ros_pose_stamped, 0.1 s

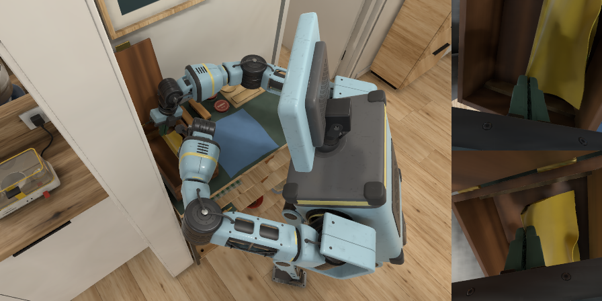R 693 -85 932, 23 20 -95, -58 -76 -30, 2. L 544 30 929, 26 16 -95, -59 -76 -28, 2. Base. Camera 270 528 1918, 14 -51 -85, -96 -27 0
right_pose: {position: {x: 0.6927, y: -0.0850, z: 0.9320}, orientation: {x: -0.934, y: 0.323, z: -0.076, w: 0.134}}
right_gripper: {position: 0.0023}
left_pose: {position: {x: 0.5444, y: 0.0303, z: 0.9288}, orientation: {x: -0.932, y: 0.328, z: -0.095, w: 0.119}}
left_gripper: {position: 0.0019}
base: {forward: 0.0000, left: 0.0000, turn_left: 0.000}

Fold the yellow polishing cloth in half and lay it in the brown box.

right_pose: {position: {x: 0.7020, y: -0.0723, z: 0.9119}, orientation: {x: -0.932, y: 0.323, z: -0.079, w: 0.142}}
right_gripper: {position: 0.0047}
left_pose: {position: {x: 0.5532, y: 0.0423, z: 0.9087}, orientation: {x: -0.931, y: 0.328, z: -0.097, w: 0.126}}
left_gripper: {position: 0.0041}
base: {forward: -0.0002, left: 0.0000, turn_left: 0.000}
